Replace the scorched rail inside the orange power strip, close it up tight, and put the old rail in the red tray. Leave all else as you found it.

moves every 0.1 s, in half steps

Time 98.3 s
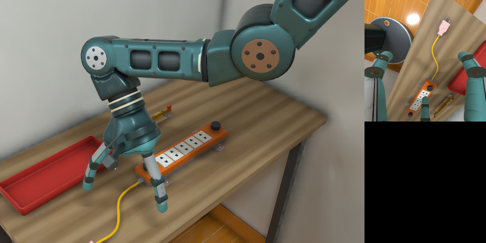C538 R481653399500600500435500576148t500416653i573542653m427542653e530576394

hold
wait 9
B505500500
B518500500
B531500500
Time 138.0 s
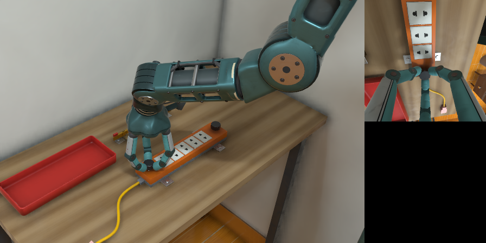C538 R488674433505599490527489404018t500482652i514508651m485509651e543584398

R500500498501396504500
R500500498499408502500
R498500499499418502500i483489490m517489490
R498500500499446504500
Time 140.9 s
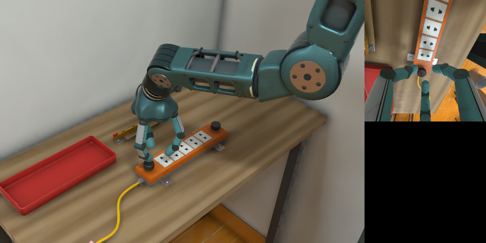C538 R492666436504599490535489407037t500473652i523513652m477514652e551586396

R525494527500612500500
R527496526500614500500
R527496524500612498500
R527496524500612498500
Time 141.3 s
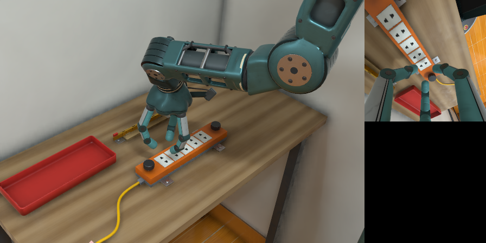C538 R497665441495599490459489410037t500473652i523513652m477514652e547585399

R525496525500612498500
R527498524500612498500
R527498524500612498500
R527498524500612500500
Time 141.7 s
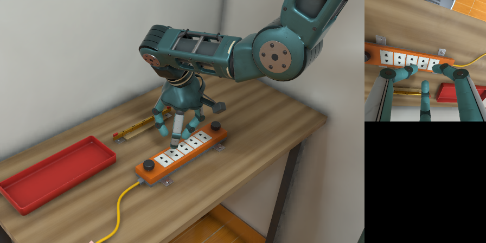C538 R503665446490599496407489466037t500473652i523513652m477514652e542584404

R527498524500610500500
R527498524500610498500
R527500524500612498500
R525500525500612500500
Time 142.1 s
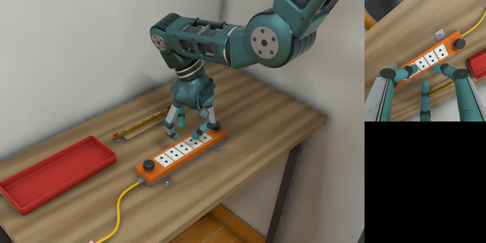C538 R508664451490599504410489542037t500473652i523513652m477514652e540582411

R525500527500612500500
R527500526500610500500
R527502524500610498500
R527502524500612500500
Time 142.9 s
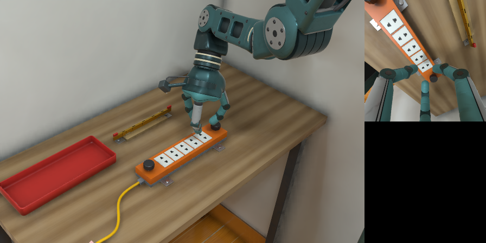C538 R519665462504599510542489590037t500473652i523513652m477514652e548582416

R527504524500612500500
R527504526500612500500
R527504526500610500500
R527506526502610500500
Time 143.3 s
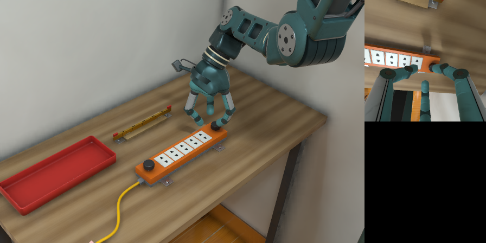C538 R524666467510599503594489533037t500473652i523513652m477514652e553583413

R527506524502608500500
R523508519500596500500
R517508516500574500500
R510522508502542500500
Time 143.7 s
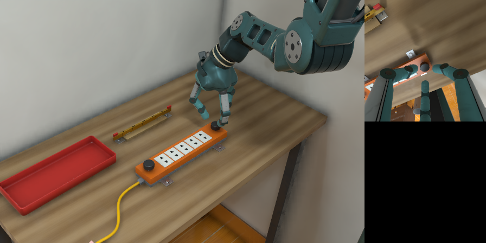C538 R529668471510599497596489473037t500473652i523513652m477514652e555585409

R505534503502516500500
R500534500
R498524500
hold
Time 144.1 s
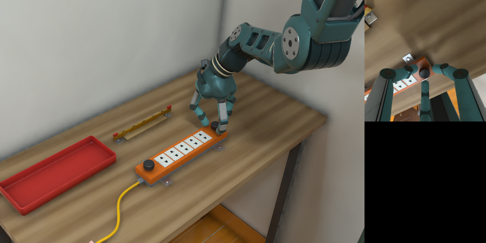C538 R529674471510599497595489470037t500473652i523513652m477514652e555584411

R500504500
R500500500500500500500
hold
Rt500502500i498499500m501500500
R500498500500498500500t500508500i493496500m506497500
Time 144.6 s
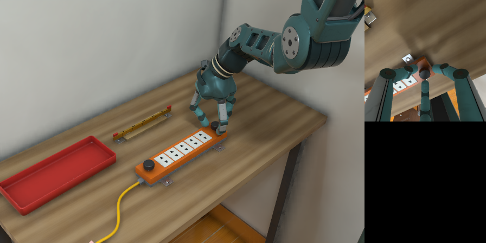C538 R529674471510599497595489470037t500473652i523513652m477514652e555584411

R500498500500496500500t500511500i490494500m509495500
R500500500500492500500t500505500i496498500m509495500
R498500500500484500500t500502500i495497500m504498500
R500500498500448500500i499499499
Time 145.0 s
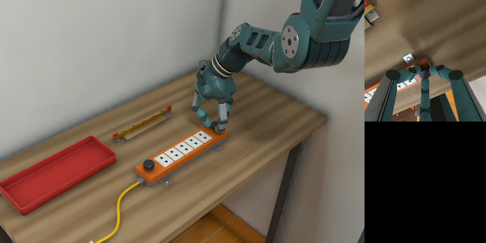C538 R529674471510599498596489476022t500480653i516510653m484509653e555584412

R501500498500406500500t500511496i488493494m510494495
R501500498500382500500t500520490i477486485m522487486
R500500498500376500500t500528484i468482476m530483477
R500500498500376500500m528484478
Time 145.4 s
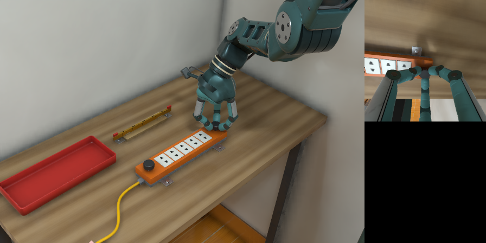C538 R529674471509599506588489547017t500482652i514508652m486508651e553581421

R500498498498376499500m528484479
R501498498498376499500t500526485
R501498498500376498500
R501498498500378500500
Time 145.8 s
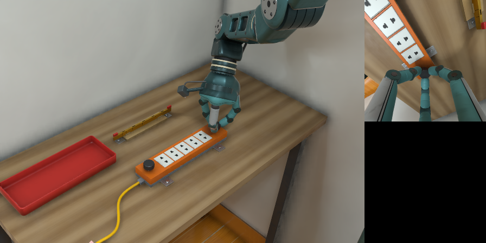C538 R529674471502599511520489597017t500482652i514508652m486508651e548575431

R501498498500378500500
R502498500500376500500
R502498500500376498500
R502498500501376498500
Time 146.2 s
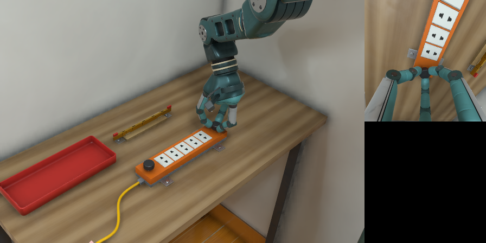C538 R529674471493599508439489578017t500483652i514508652m486508651e543574433

R502498500502376500500
R502498500502376500500
R502500500502376500500
R500500500502376501500
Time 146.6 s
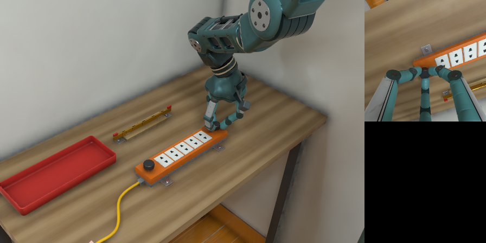C538 R529674471490599500401490504016t500483652i514508652m486508651e543578423

R500498500500376502500
R500498500500376502500
R500500500502376501500
R500500500502380501500
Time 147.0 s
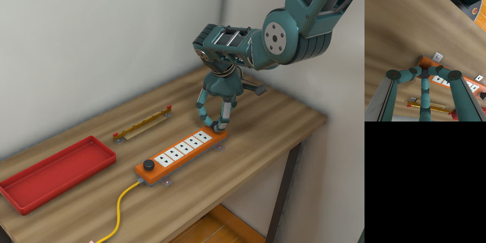C538 R529674471494599491433489427016t500483652i514508652m486508651e548583413

R500498500503384503500
R500498500501396504500
R500500500501408504500
R500500500500416502500
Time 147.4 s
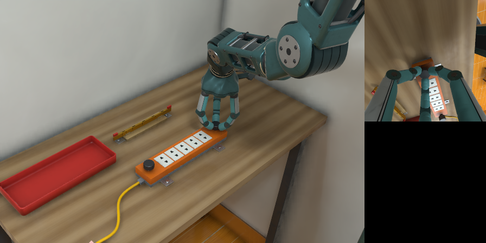C538 R529674471501599488500488401016t500482652i514508652m486508651e553585407

R500498502503440503500i471482477m527483480
R500498502503472503500i471482477m527483480
Ri471482477m527483480
R500498502500500502500i471482477m527483480
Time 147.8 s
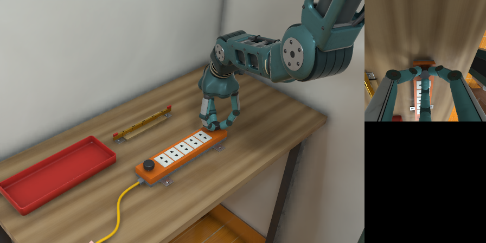C538 R529674471504599490527489404016t500482652i514508652m486508651e554585405

Ri471482477m527483480
R500500500500500500500i471482477m527483480
Ri471482477m527483480
Ri471482477m527483480
Ri471481477m527483480
Ri471481477m527483480
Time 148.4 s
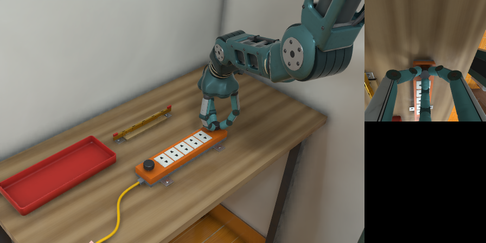C538 R529674471505599490527489404016t500482652i514508652m486508651e554585406

R502500501500506502500t500514493i484490490m514490491
R500498502500514502500t500501500i499500500m501500500
R500498502499534502500t500499500i501500500m499500500
R500500502499560502500t500499500i501501500m499501500
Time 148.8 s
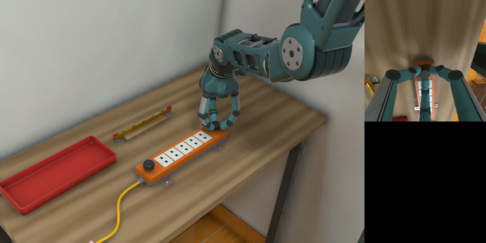C538 R529674471502599489512489401021t500480653i515509652m484509652e554585406

R502500500500580502500t500498499i501501499m499501499
R500500500500596502500t500498499i502501499m499501499
R500500500502608500500t500497499i503502500m498501499
R499500502502616500500
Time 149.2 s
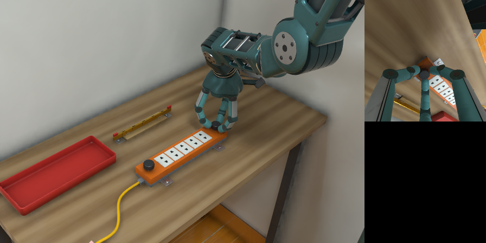C538 R529674471495599491447489416026t500477652i517510652m482510651e551584409

R500500502500620500500t500499500
R500498500500622500500
R500498500500622500500i502501500m499501501
R500500498500622500500
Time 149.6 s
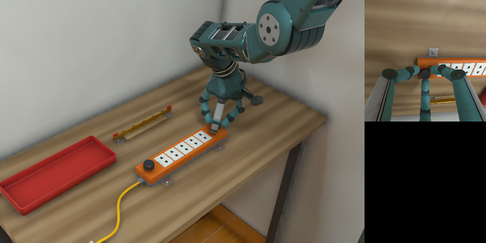C538 R529674471489599499402489484028t500477652i519511652m481511651e545581418

R500500500498622500500t500499501
R500500498498622500500i501501501m499501501
R498498500498622500500
R500500500500622500500
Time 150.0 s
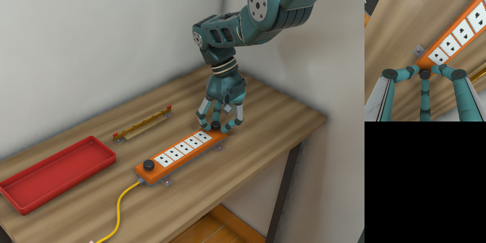C538 R529674471491599507424489564031t500476653i521512653m480512652e542576429

R500498500500622500500
R500500498498622500500
R498498500498620500500
R499500502500620500500
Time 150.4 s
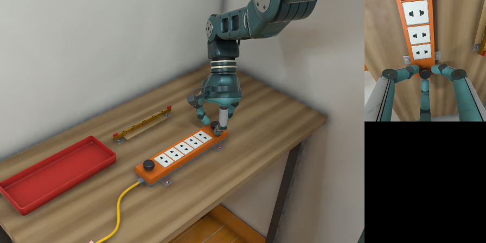C538 R529674471500599511499489599031t500476653i521512653m479512652e545574433

R500500500500622500500
R500500500500622500500
R500500500500622502500
R500500500500622502500
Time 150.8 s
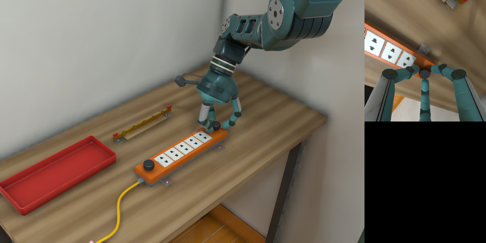C538 R529674471508599507575489565031t500476653i521512653m479512652e551578426

R500500500500622502500
R500500502500620500500
R500502500500620500500
R500500500500618500500
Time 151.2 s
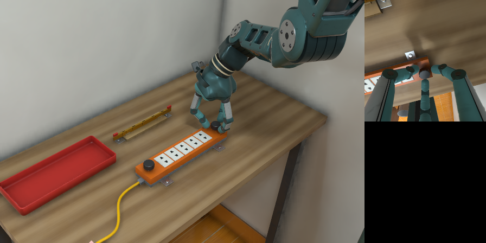C538 R529674471511599498599489487031t500476653i521512653m479512652e554583415

R500500500502614500500
R500500500502608500500
R500500500502596500500
R500500500500588500500
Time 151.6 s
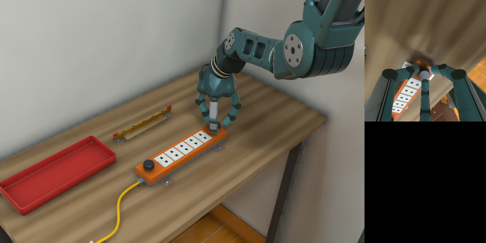C538 R529674471508599492565489425031t500476653i521512653m479512652e555585407

R498500500500568502500
R498502500500536502500
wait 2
R500500498
hold
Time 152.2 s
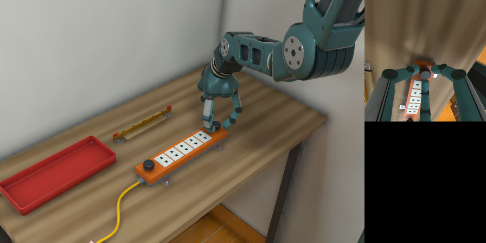C538 R529674471505599491546490412031t500476653i521512653m479512652e555585406

hold
R500500498
R499500496
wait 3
R500500502500498500500t500506500i495497500m504498500
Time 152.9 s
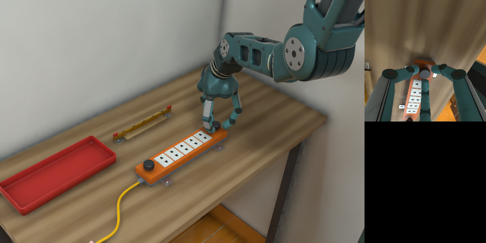C538 R529674471505599491546489412031t500476653i521512653m479512652e555585405

R500500502500496500500
R500500500500492500500t500506500i495497500m504497500
R500500500500484500500t500501500i496498500m505497500
R500500498500458500500t500505498i495497497m504497498
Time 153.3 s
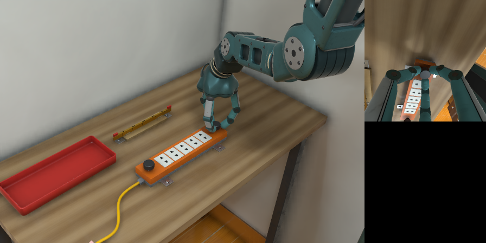C538 R529674471505599491552490415022t500480653i516509653m484509653e555585406

R500500498500434500500t500510495i488493493m510494494
R500500498500416500500t500513494i485492491m513493492
R500500498500402500500
R500498498500390500500t500513494
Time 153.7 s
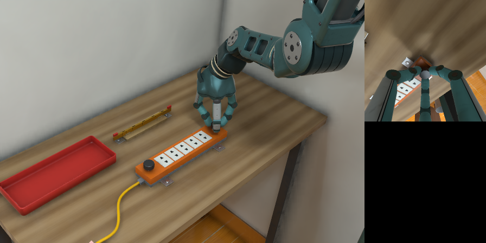C538 R529674471510599495588489454018t500482652i515509652m486508651e555584409

R500498498500382500500t500514493i484490490m513492492
R500498498500378500500t500515492i482489489m515491491
R500498498500378500500t500516492i481488488m516490490
R500498498500378500500
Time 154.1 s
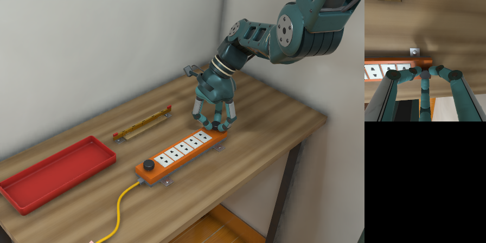C538 R529674471510599505593489535018t500482652i515509652m486508651e553582419

R500498498500378500500i481488488
R501498498498376499500
R500498498498376499500
R500498498500378498500
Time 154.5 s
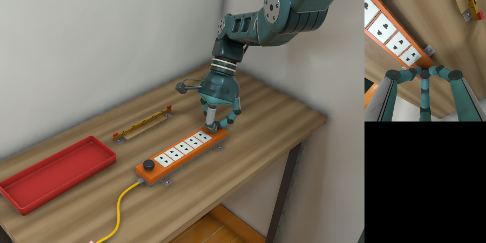C538 R529674471503599510534489593018t500482652i515509652m486508651e548576430

R501498498500378500500
R501498498500378500500
R500498498500378500500
R500498498500378498500
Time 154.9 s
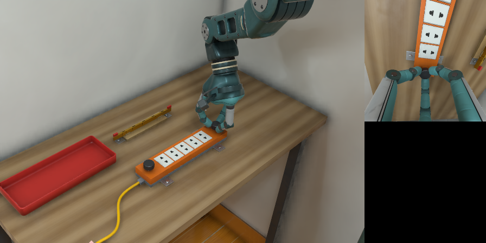C538 R529674471494599509452489587018t500482652i515509652m485508651e543574433

R500498498502378500500
R500498498502378500500
R500498498502378500500
R500498498502376500500
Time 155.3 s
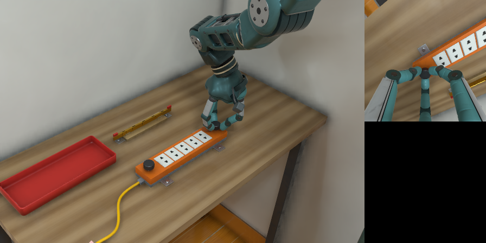C538 R529674471489599501403489521018t500482652i515508652m485508651e543577425

R500498498502376500500
R500498498502378501500
R500498498500376502500
R500498498502378501500
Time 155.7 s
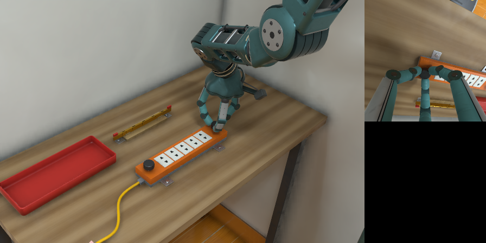C538 R529674471492599492421489440018t500482652i515508652m485508651e547582414

R500498498502382501500
R500498498502386501500
R500498498502396501500
R500498498502406501500
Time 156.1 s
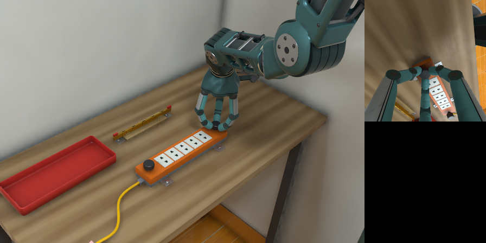C538 R529674471500599489487489402018t500482652i515508652m485508651e552585407

R500498498500416502500
R500498500501446504500
R500498500501476504500i482488488m516490490
Ri482488488m516490490
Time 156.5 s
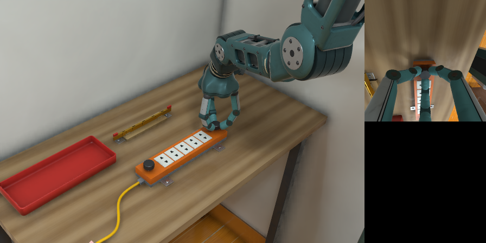C538 R529674471504599489527489404018t500482652i515508652m485508651e554585406

Ri482488488m516490490
Rt500513494i485490491m513492493
R500498498500508502500t500505498i494496497m505497498
R501498498500518500500t500499500i501500500m499500500
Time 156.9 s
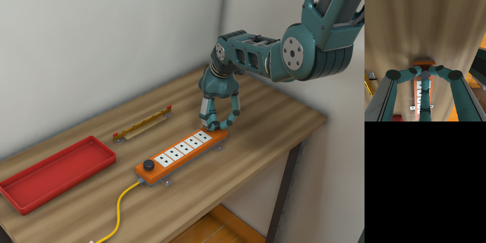C538 R529674471503599489525489404018t500482652i515509652m485509652e554585406

R501498498500542500500t500499500
R502500500500566500500t500499500i502501500m499501500
R500500500500584500500t500499500i502501500m498501500
R500500500500598500500t500498499i503502500m497502499
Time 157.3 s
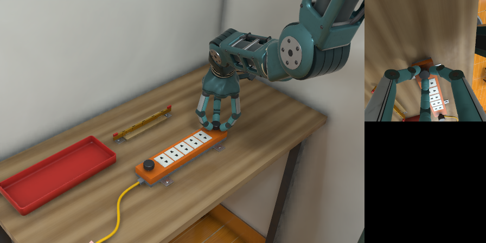C538 R529674471499599489486489402023t500479653i517510652m483510652e553585407

R500500500500610500500t500498499
R500500500500618500500m499501500
R498498500500620500500i502501500
R498498500500622498500m499501501
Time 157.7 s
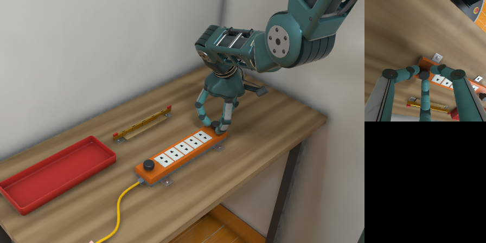C538 R529674471491599494419489442028t500477652i519511652m481511651e548583414

R500500500500622498500
R500500500500622500500t500499501
R500500498500622500500
R500498500498622500500
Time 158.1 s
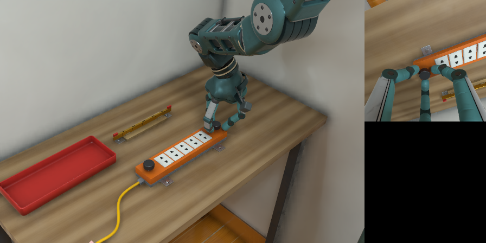C538 R529674471489599503403489523030t500476653i520512652m480511652e543578424

R500498500498622500500
R500498500500622500500m499501501
R500500498500622500500
R500500500498620500500
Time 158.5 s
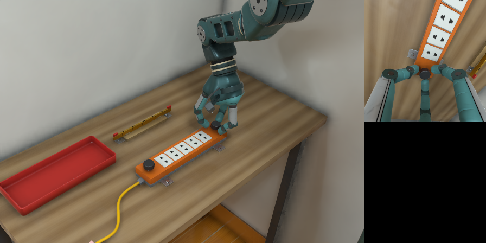C538 R529674471495599510454489588031t500476653i520512652m480512653e543574432

R500500500498622500500
R499498502500622500500
R500500500500620500500
R500500500500620502500
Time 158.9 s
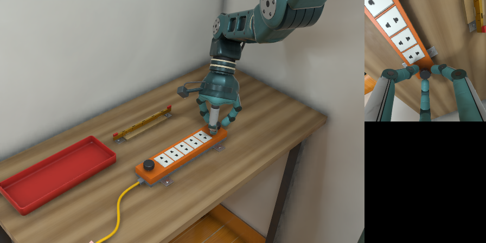C538 R529674471504599510537489592031t500476653i520512652m479512653e548576430

R500500500500622502500
R500500500500622500500
R500500500500622500500
R500502500500622500500
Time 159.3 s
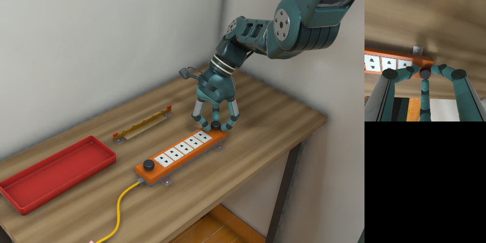C538 R529674471511599503594489532031t500476653i520512652m479512653e553581419

R500502500500620500500
R500500500502616500500
R500500500502614500500
R500500500502604501500
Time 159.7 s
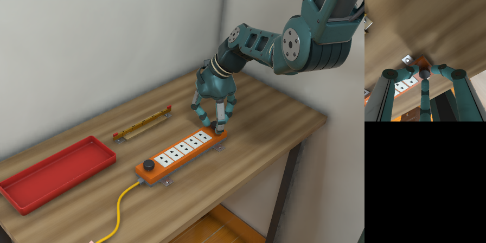C538 R529674471510599495587488453031t500476653i520512652m479512653e555584409

R500500500502594501500
R500500500500584500500
R498500500500558500500
hold
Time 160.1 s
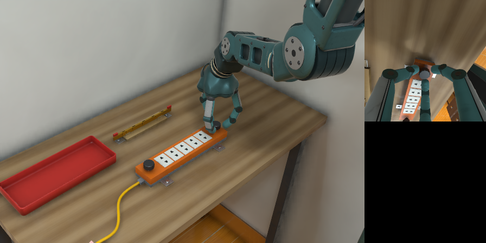C538 R529674471505599491548489413031t500476653i520512652m479512653e555585406

hold
R500500500500500500500
Rt500502500i499499501m502499500
R500500500500498500500t500506500i496498501m505497500
R500500500500496500500i496498500
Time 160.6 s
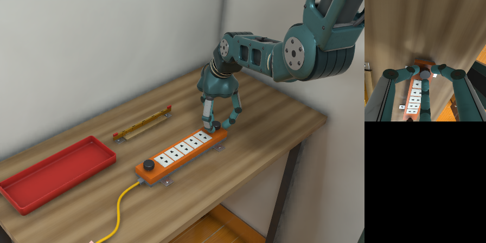C538 R529674471505599491546489412028t500478653i519511653m481511653e555585406

R500500500500492500500t500506500i495497500m505497500
R500500498500486500500t500503498i496497498m504498498
R500500498500464500500t500508496i489494494m510494494
R500500498500438500500t500514492i482490489m517490489
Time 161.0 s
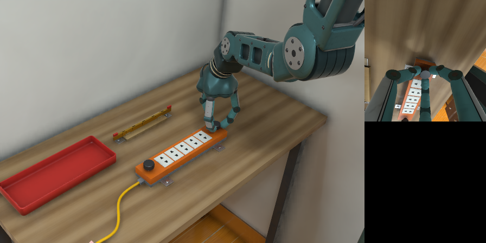C538 R529674471506599492557489419020t500481653i516509652m485509652e555585406

R500500498498420500500t500516492i481489488m518489489
R500498498498406500500
R500498498500392500500m517490490
R500498498500382500500
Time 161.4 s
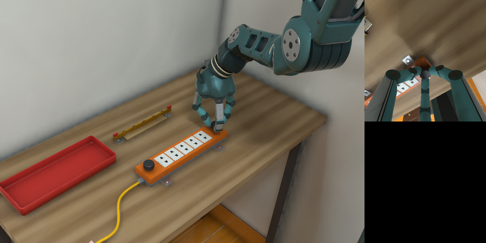C538 R529674471511599497594489469018t500482652i515509652m486508651e555584411

R500498498500378500500
R500498498500378500500
R500498498500378500500
R501498498498378500500
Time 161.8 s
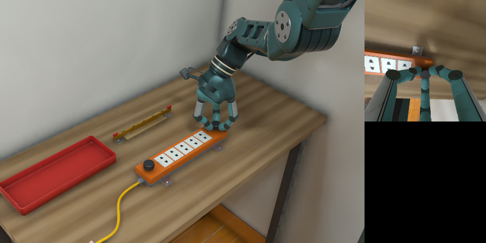C538 R529674471509599506586489550018t500482652i515509652m486508651e553581421

R501498498498378500500
R500498498500378498500
R500498498500378498500
R501498498500378500500
